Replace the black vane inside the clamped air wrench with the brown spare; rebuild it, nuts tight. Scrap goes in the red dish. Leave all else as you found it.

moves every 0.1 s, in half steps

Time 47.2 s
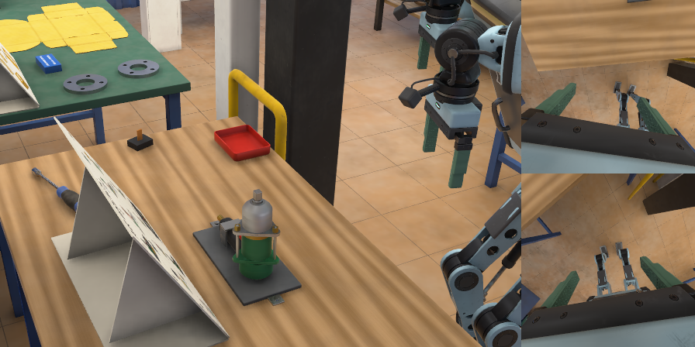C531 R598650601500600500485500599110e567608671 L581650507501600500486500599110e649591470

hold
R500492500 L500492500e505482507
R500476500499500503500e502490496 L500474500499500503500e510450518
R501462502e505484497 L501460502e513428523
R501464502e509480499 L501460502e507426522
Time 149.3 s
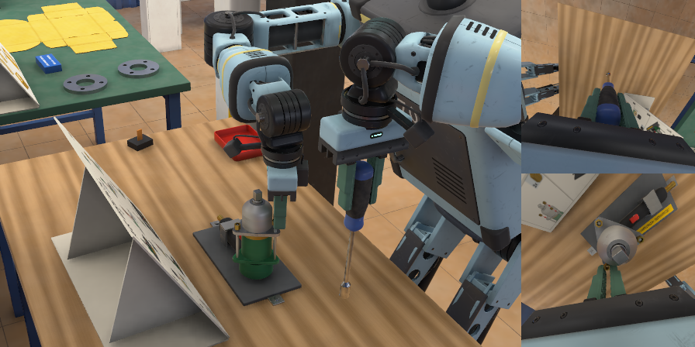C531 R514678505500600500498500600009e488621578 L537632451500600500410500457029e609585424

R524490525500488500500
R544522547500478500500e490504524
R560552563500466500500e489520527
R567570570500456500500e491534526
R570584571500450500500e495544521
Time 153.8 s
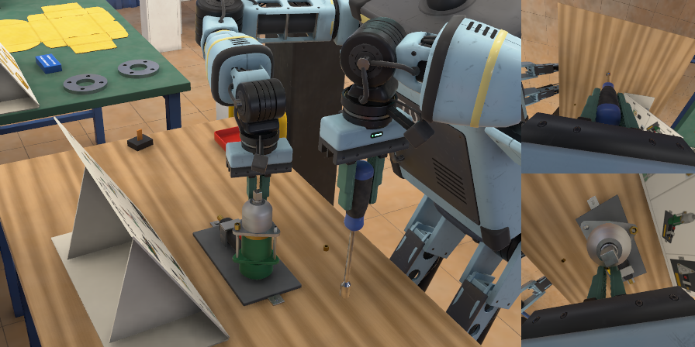C531 R504682522499600500403499476009e483618596 L537632451500600500410500457029e609585424

R500498500500484500500
R497496499500466500500
R497492499500460500500
R499490498502464499500
R499480498500476500500e502482499
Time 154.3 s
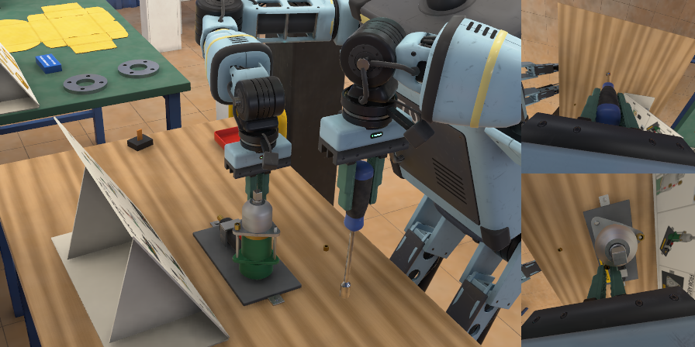C531 R504681522500600500413500452009e483618596 L537632451500600500410500457029e609585424

R502472503500488500500
R519488521500488500500
R538520542500480500500
R551552557500466500500
R556576564502456499500
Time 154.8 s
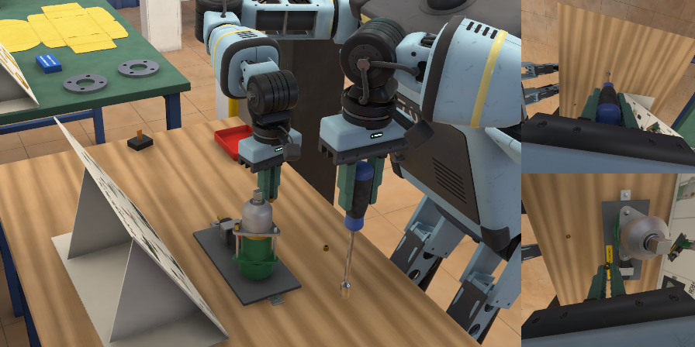C531 R511683529499600500424499435009e482618601 L537632451500600500410500457029e609585424

R557590565502450499500
R553592560500450500500e499544520
R543582548500460500500
R534570535500470500500
R519554521500482500500
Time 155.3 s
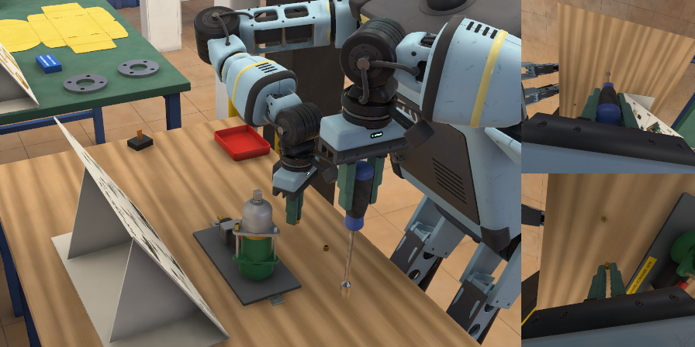C531 R523703543500600500453500412009e482630606 L537632451500600500410500457029e609585424

R507538510500492500500
R501528502
R501522502500500500514
R500512500
hold
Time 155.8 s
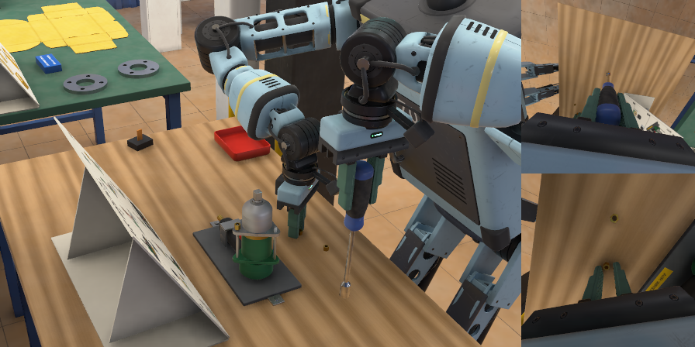C531 R525712545500600499458499409023e483634606 L537632451500600500410500457029e609585424

hold
hold
hold
R501482502500498500500
R500460500500496500500
R497428495500488500500
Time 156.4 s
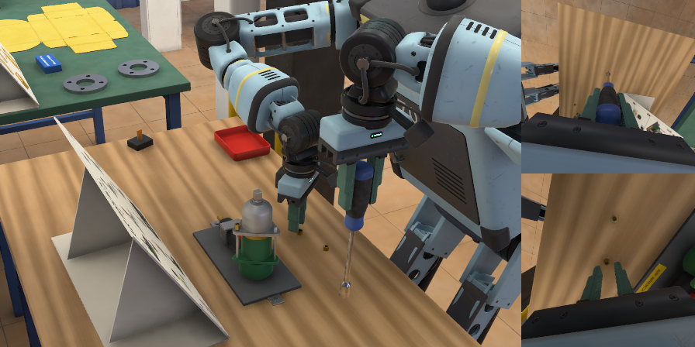C531 R525708545500600499460499409023e482632606 L537632451500600500410500457029e609585424

R492406488500480500500e496432498
R483388475500470500500
R472382463502460499500
R461388449502456499500
R452396436500454500500
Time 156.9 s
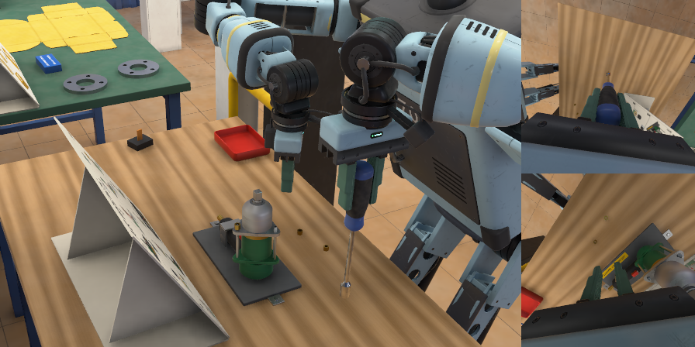C531 R517676535500600500493500400023e482613605 L537632451500600500410500457029e609585424

R444410425500452500500
R437428415500452500500
R430454405500454500500e515484434
R427482404500456500500e518496427
R438520419501464502500
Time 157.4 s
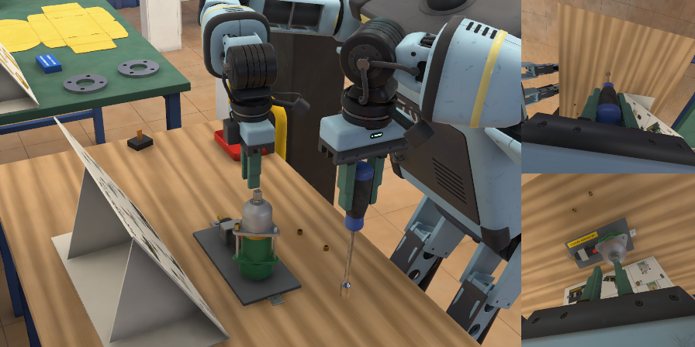C531 R499663511501600500535500406023e485607589 L537632451500600500410500457029e609585424

R453552442499474503500
R474562469498482501500
R489550488498490501500
R497530499
R500512500
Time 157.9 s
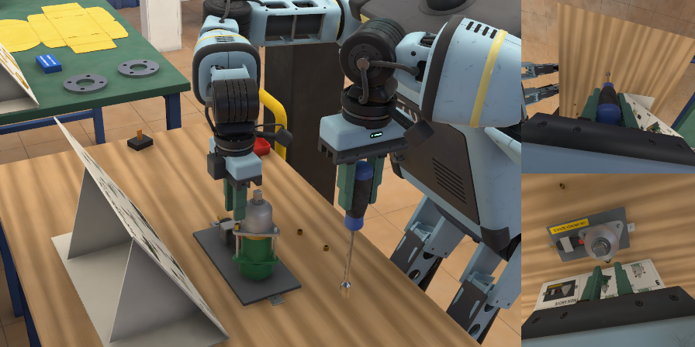C531 R494674505500600500546500411023e487615582 L537632451500600500410500457029e609585424

R500502500498500501500
hold
hold
R499506498500484500500
R499514496500466500500
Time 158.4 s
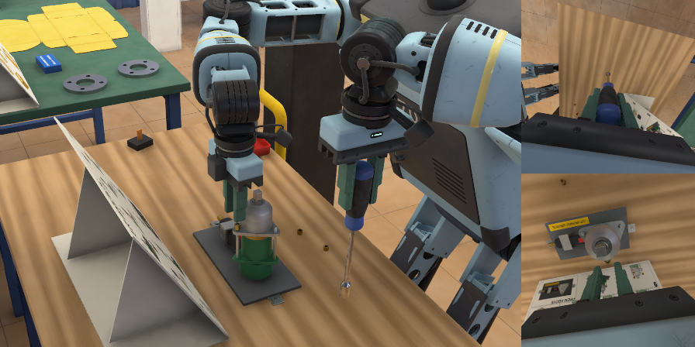C531 R494675505500600500553500415023e487615582 L537632451500600500410500457029e609585424

R499522496501454502500e503508493
R499528496501450502500e503510493
R501530497500468500500e501514494
R500528500500490500477
R498514501
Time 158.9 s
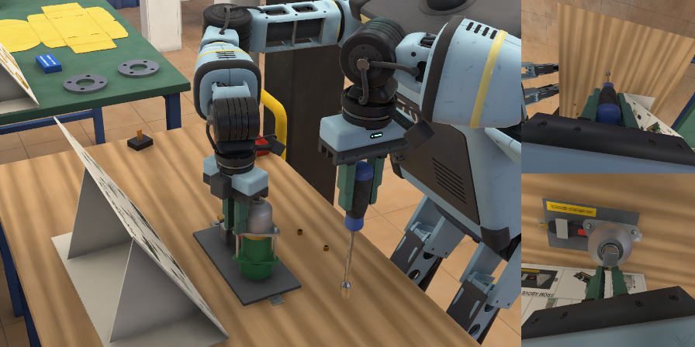C531 R494682504499600500574501433010e487618581 L537632451500600500410500457029e609585424

R500504500500500500500
hold
hold
hold
R502500499500488500500
R502496499500474500500
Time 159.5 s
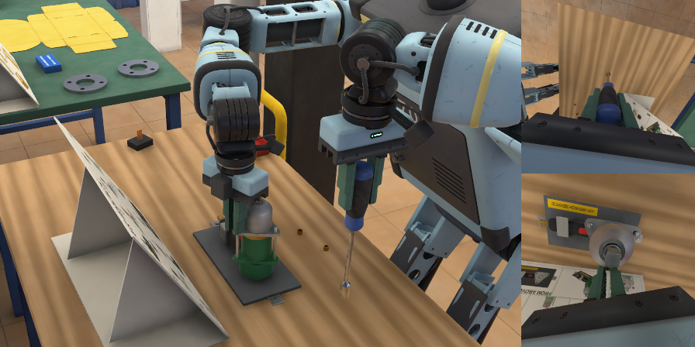C531 R494682504499600500578501438009e487619581 L537632451500600500410500457029e609585424

R502494499500468500500
R502490499500470500500
R502476499
R503458501500500500500
R511434502500518500500e502460503
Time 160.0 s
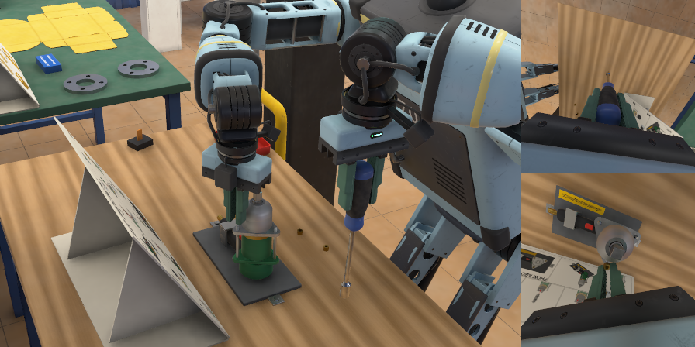C531 R495675504499600500586501449009e487617581 L537632451500600500410500457029e609585424

R522418504501534497500e504448502
R549436508500544500500
R575474514500550500500
R592520514500560500500
R598558516500572500500e504514485
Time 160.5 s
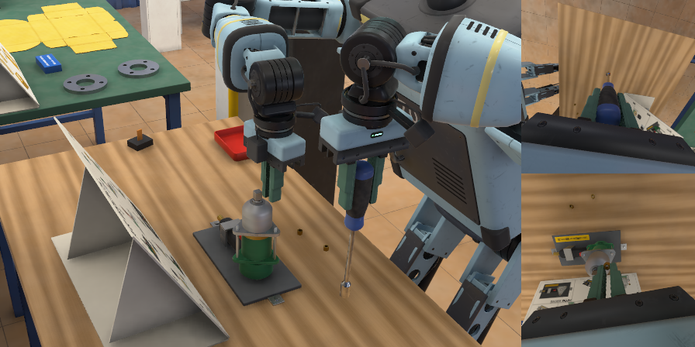C531 R513668507499600500553500415009e488609581 L537632451500600500410500457029e609585424

R597584518502578499500e507526476
R592592517499580498500e510536472
R585602515499580498500e512550468
R581610515500578500500e516560463
R567606513500566500500e518562466
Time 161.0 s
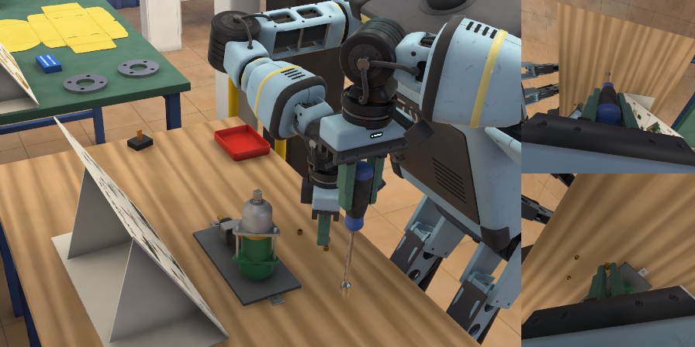C531 R536695511500600501484501401009e491620572 L537632451500600500410500457029e609585424

R553596510500552500500e518560473
R533576506500536500500
R515554504500520500500
R503534501
R501526502498502501514
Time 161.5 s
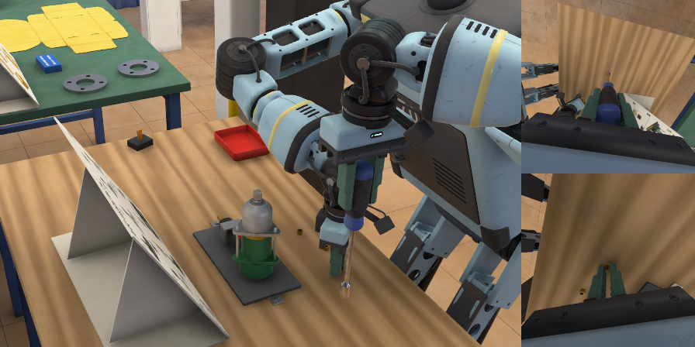C531 R542711512500600501461501408009e495632568 L537632451500600500410500457029e609585424

R500514500
R500506500500500500500
hold
hold
hold
R501484502500502500500
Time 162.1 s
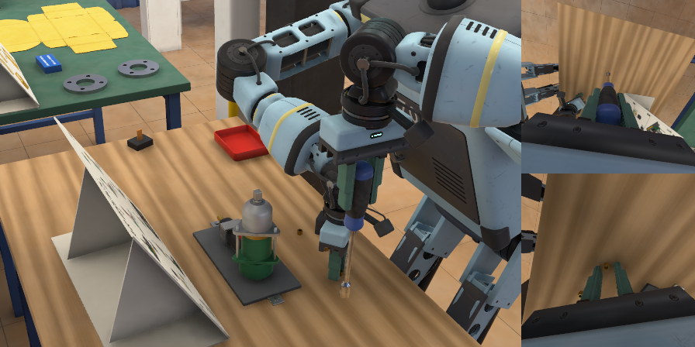C531 R542712512499600500461500408023e495633568 L537632451500600500410500457029e609585424

R501458502500506500511
R497424499500520500500
R492398498500536500522e488440511
R482380498500554500500e485428520
R470372499500566500518e486428526
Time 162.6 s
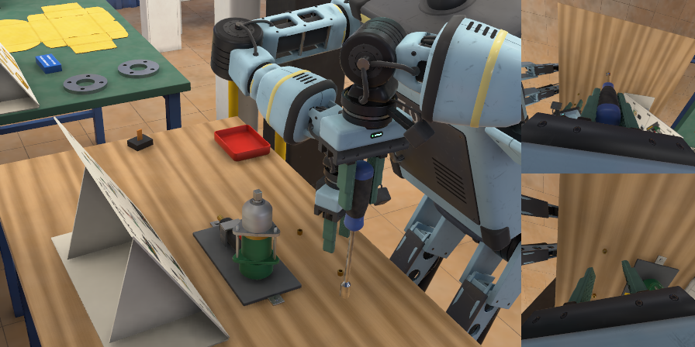C531 R540691512499600500438500421049e492620571 L537632451500600500410500457029e609585424

R453374498500572500500e487430533
R434382496500576500507e487436538
R413400494501576497500e488446542
R395418492501572497500
R391452492500560500500
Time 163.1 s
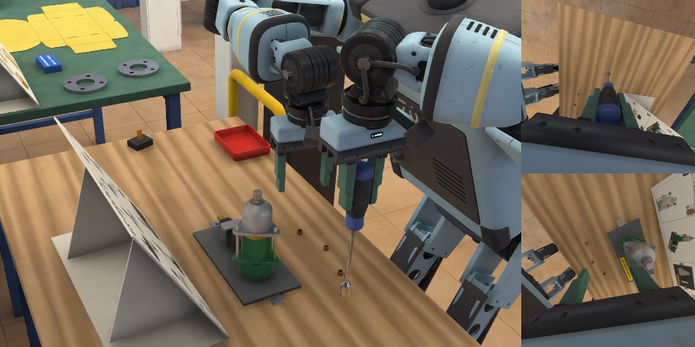C531 R521661511500600500402500479070e489605582 L537632451500600500410500457029e609585424

R397486495501548502500
R427514496501532502500
R462528497500516500500
R487522499500506500500
hold
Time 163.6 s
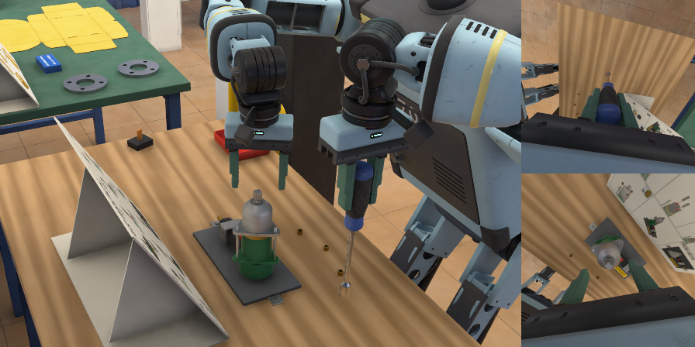C531 R504663510501600501400500505070e487607585 L537632451500600500410500457029e609585424

hold
hold
hold
R500518500498500501500
R498538501e497512502
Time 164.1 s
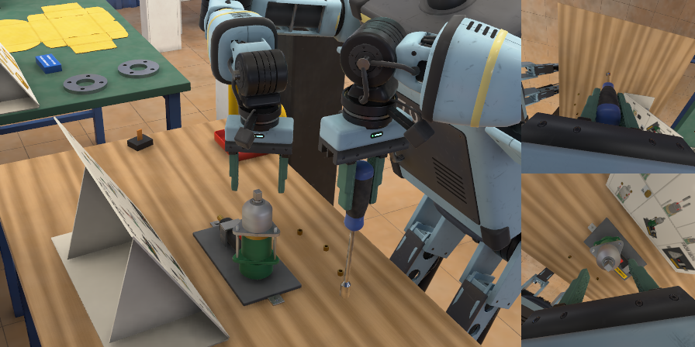C531 R504666510500600500400500506070e487608586 L537632451500600500410500457029e609585424

R498558501
R497566499
R500560500
R500544500
R500522500
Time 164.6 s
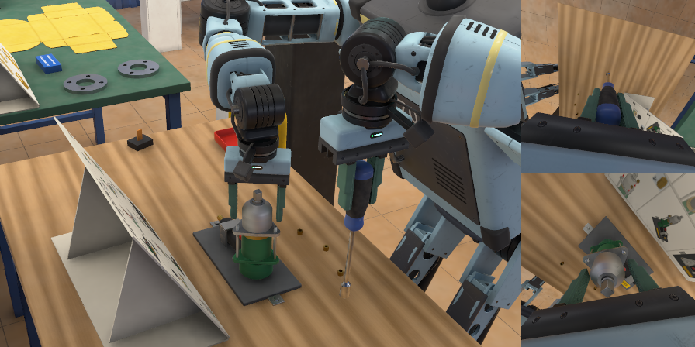C531 R504680510500600500400500505070e486615585 L537632451500600500410500457029e609585424

hold
hold
R501500502500500500460
R501500502500500500460
R500500500500500500460
R500500500500500500460
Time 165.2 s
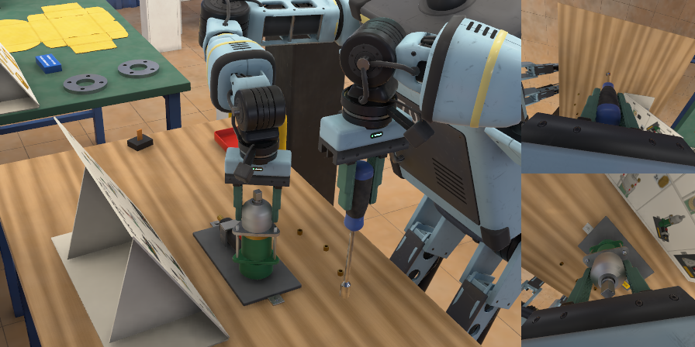C531 R504680510500600500400500505054e486616585 L537632451500600500410500457029e609585424

R500500500500500500490
R500500500500500500490
R500500500500500500490
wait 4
R500482500
R500462500
R500446500e504464502
R500442500
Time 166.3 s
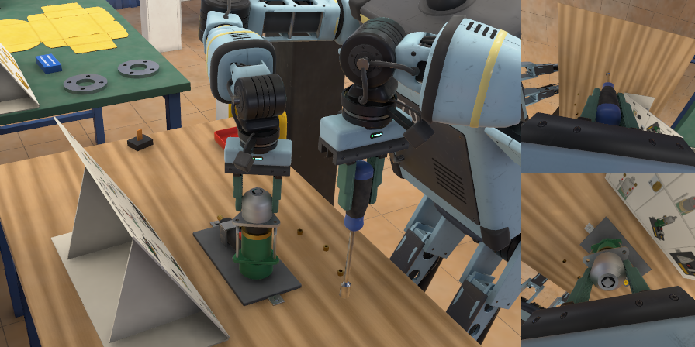C531 R504673510500600500400500505054e486612586 L537632451500600500410500457029e609585424

R502438499
R501440502
R498436501
R496442508
R486462529
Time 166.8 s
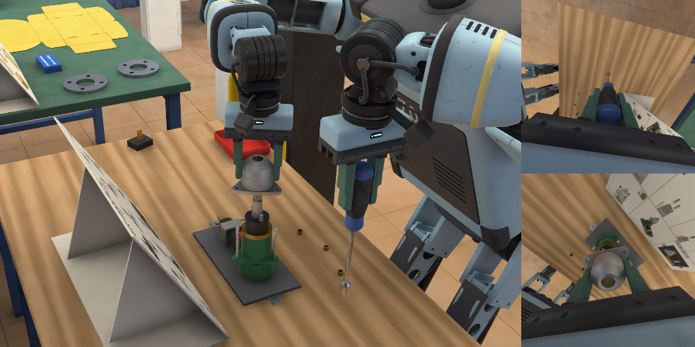C531 R504657511500600500400500505054e487603587 L537632451500600500410500457029e609585424

R473488557e485494559
R460518580e479508582
R452542596e478524600
R450560600e483534603
R451566599e491538603
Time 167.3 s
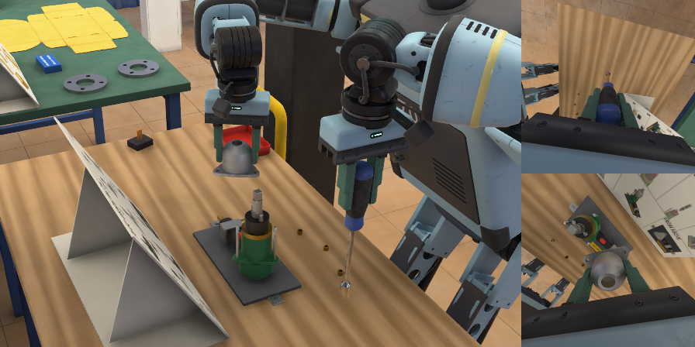C531 R493663532500600499400500505054e482607609 L537632451500600500410500457029e609585424

R453574598e498540600
R453576595e505540593
R456578591e511538584 L500498500
R457584590e516540581
R460584583e519538570
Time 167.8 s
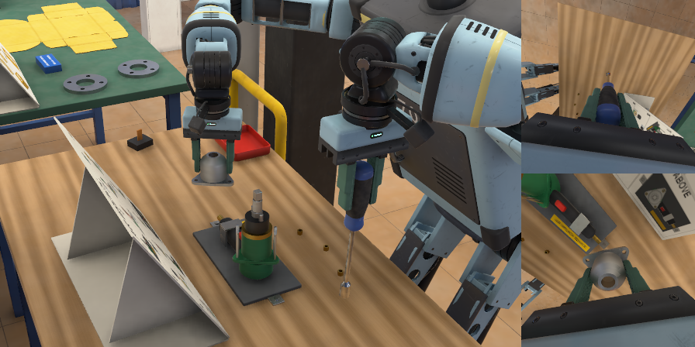C531 R481684557500600499400500505054e485618634 L537632451500600500410500457029e609585424

R463586576e519536560
R472580558e515532540
R480564538e510524522
R489548520
R497534507
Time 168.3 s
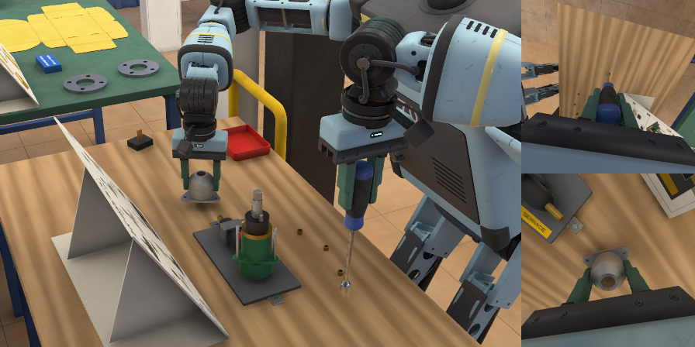C531 R474704571500600499400500505054e488626644 L537632451500600500410500457029e609585424

R500524500
R502520499501500502517
R502512499
R500502500500500500500
hold
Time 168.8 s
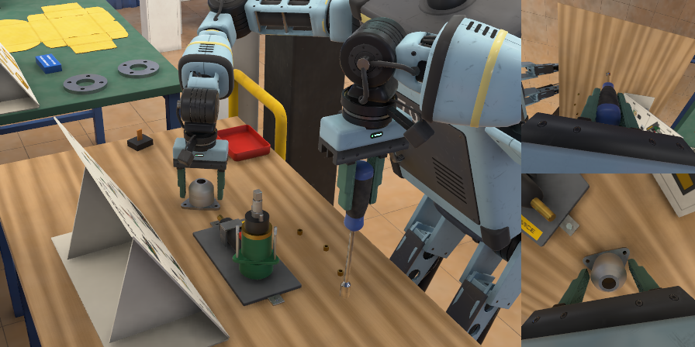C531 R474708571499600500400499505071e488628643 L537632451500600500410500457029e609585424

R500500500
hold
hold
R500482500
R500464500
R502448499
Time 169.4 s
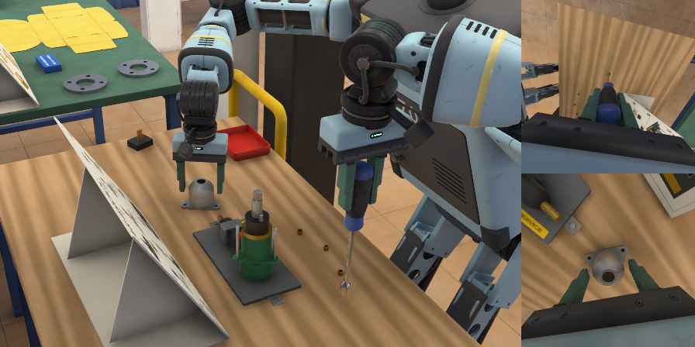C531 R474703571499600500400499505071e488627644 L537632451500600500410500457029e609585424

R504444495500500500497
R512438472
R526436446e483470458
R537434424e478466435
R544432409500500500494e477468421
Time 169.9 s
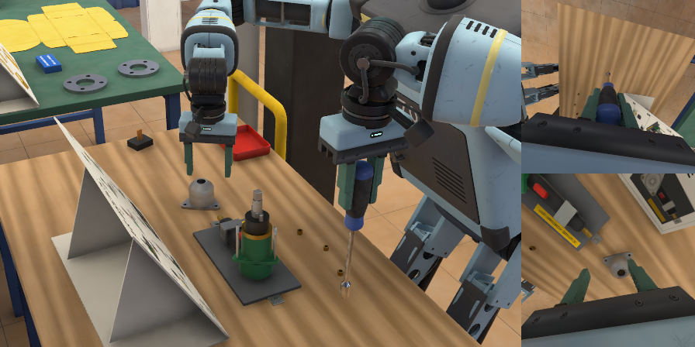C531 R480686558499600500400499505062e485619637 L537632451500600500410500457029e609585424

R548434404e480470410
R549436401499500498497e485468404
R549440401
R550438400
R550444400
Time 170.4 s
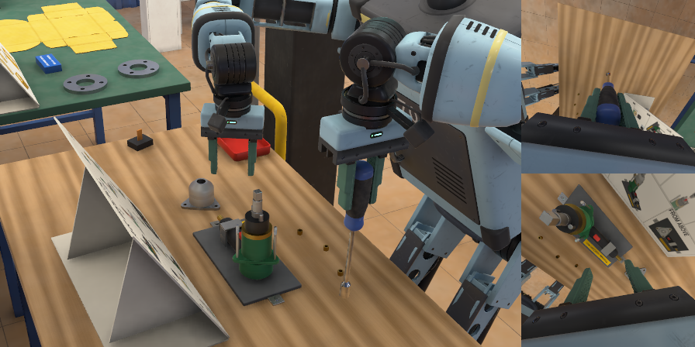C531 R492670534500600500400500506059e482611611 L537632451500600500410500457029e609585424

R550448400e514468393
R546458408e519472404
R540470420e523480417
R528490445
R513510469
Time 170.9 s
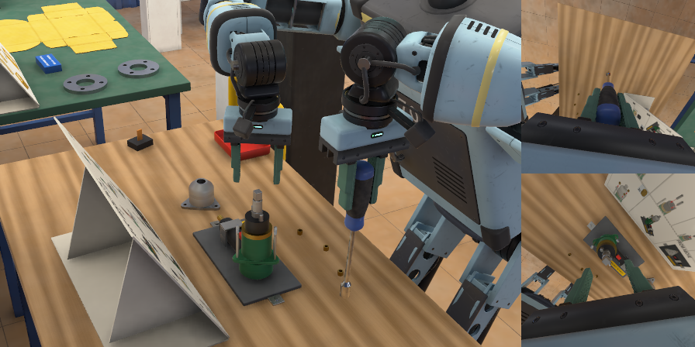C531 R504661511500600500400500506059e486605588 L537632451500600500410500457029e609584424

R504512488
hold
R500500500
hold
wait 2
R501514502502500499500
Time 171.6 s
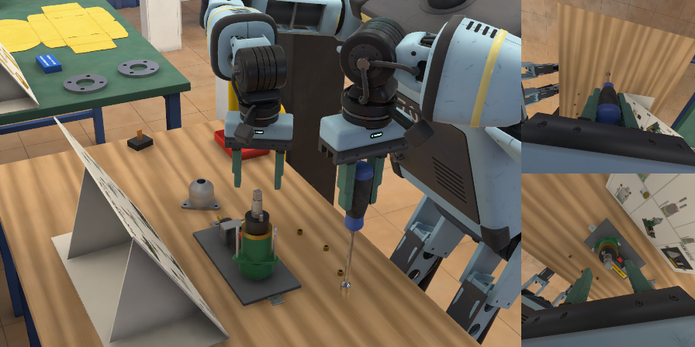C531 R504663510500600499400500505059e487606586 L537632451500600500410500457029e609584424

R501532502
R501550502
R500560500
R500566500
R500560500e498526497
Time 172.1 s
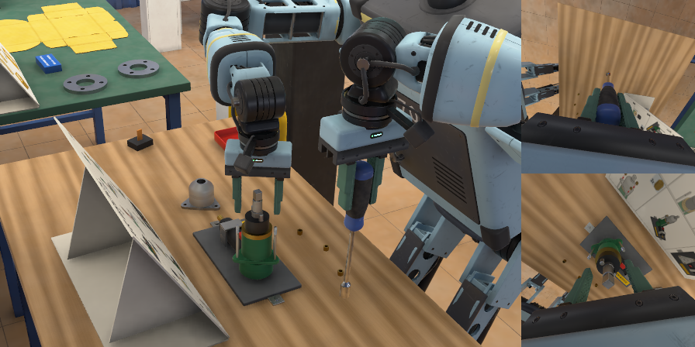C531 R504677510500600500400500505059e486614585 L537632451500600500410500457029e609585424

R500550500
R501536502
R500518500
hold
hold
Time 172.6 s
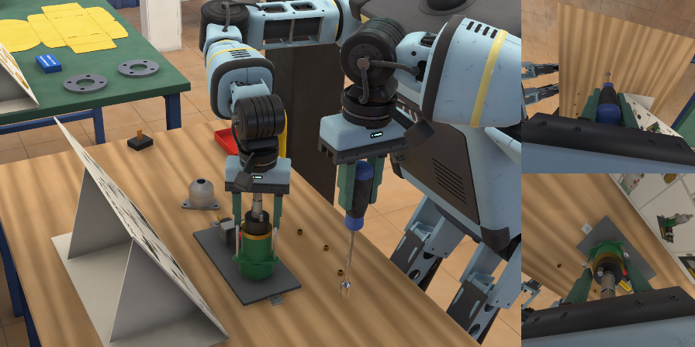C531 R504684510500600500400500505059e486618585 L537632451500600500410500457029e609585424

R502500499500500500460
R500500500500500500460
R500500500500500500460
R501500502500500500460
R501500502500500500490
R500500500500500500490
R500500500500500500490
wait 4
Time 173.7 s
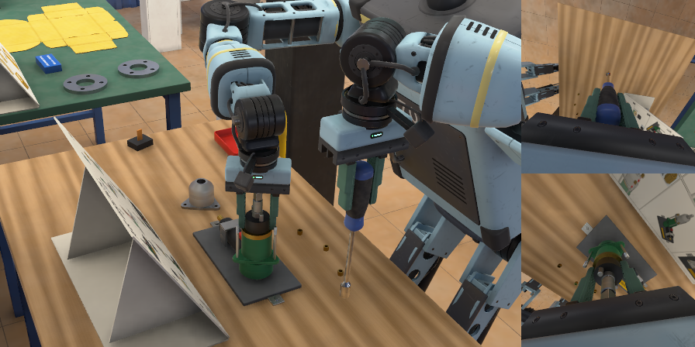C531 R504684510500600500400500505044e486618585 L537632451500600500410500457029e609585424

R500482500
R501464502
R503448508
R505446521
R512464553
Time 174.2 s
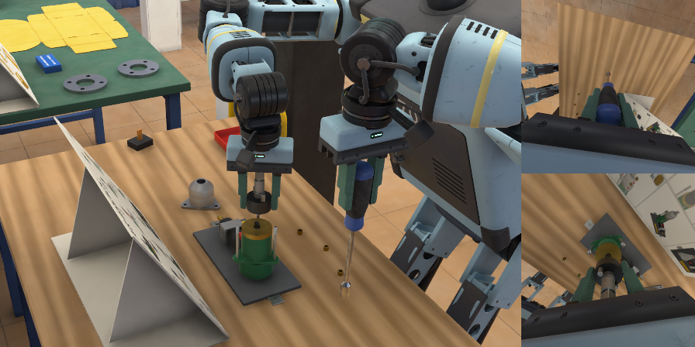C531 R505674514500600500400500505044e485613587 L537632451500600500410500457029e609585424

R518492582e484486569
R522522603e483500585
R525540611e486516589
R527560610e490530589
R523572601e496536583
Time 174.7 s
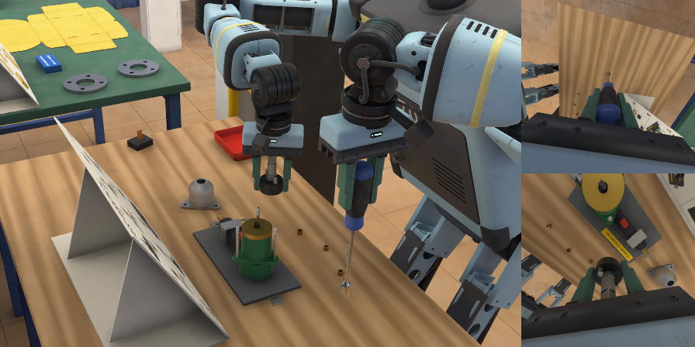C531 R512684542500600500400500505044e482615610 L537632451500600500410500457029e609585424

R521586587e500544568
R518594572
R510586546
R505572525
R502550511501500502500
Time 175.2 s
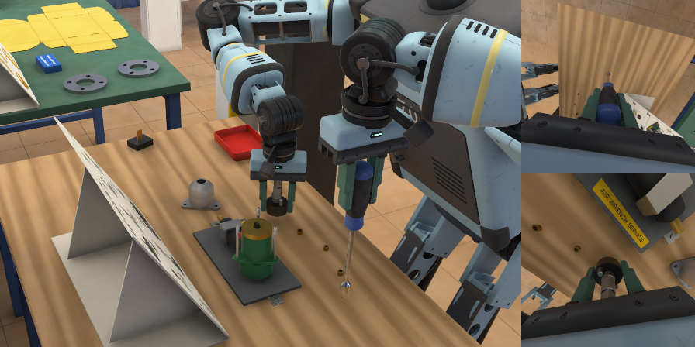C531 R515707555500600500400500506044e482628622 L537632451500600500410500457029e609585424

R502532503
R500522500
R500522500500500500514
hold
R500502500
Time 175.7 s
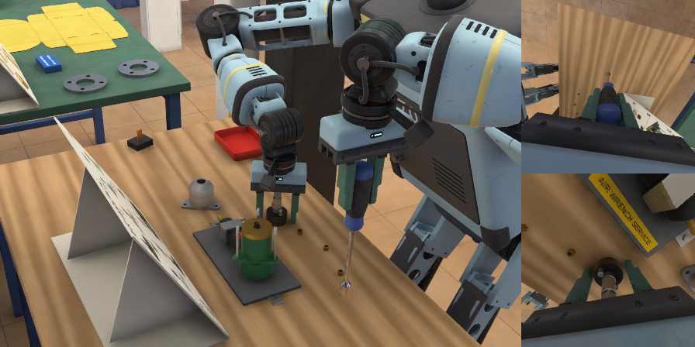C531 R515712555500600500400500505058e483633622 L537632451500600500410500457029e609585424

hold
hold
hold
R500480500
R502458499e496470501
R501438497e497458502
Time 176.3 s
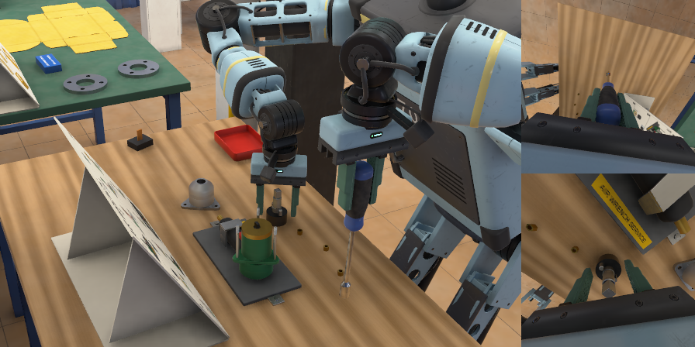C531 R515706555500600500400500505058e482630622 L537632451500600500410500457029e609585424

R499424496502500499504e497454502
R495406479e496444491
R491394458500500500504e496440473
R484396426e499442445
R479414403e501454420
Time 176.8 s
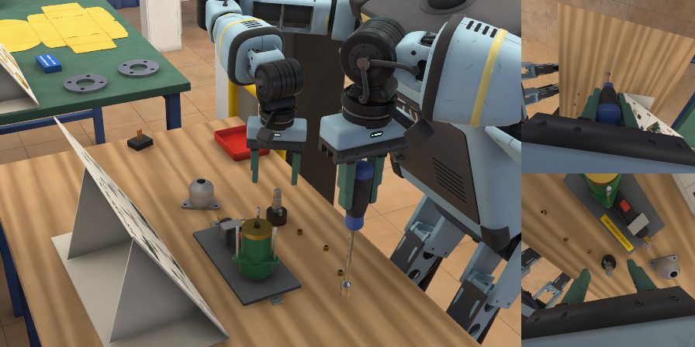C531 R512680544500600500400500505066e482615616 L537632451500600500410500457029e609585424

R473438383e506468402
R471460377e511486396
R474484380e518494398
R477506395500502500503
R482522428
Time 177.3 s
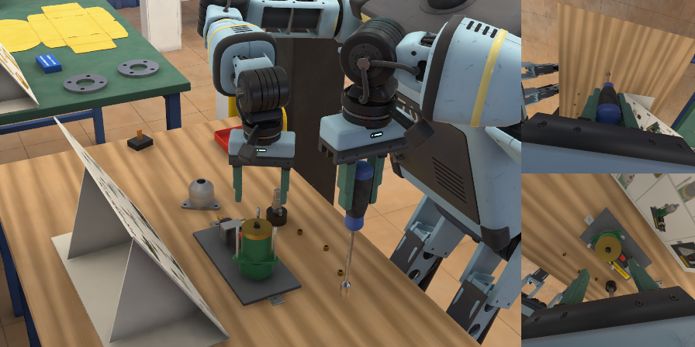C531 R505674513500600501400500506069e485611589 L537632451500600500410500457029e609584424

R490532464498500501500
R495522486
hold
hold
hold
hold
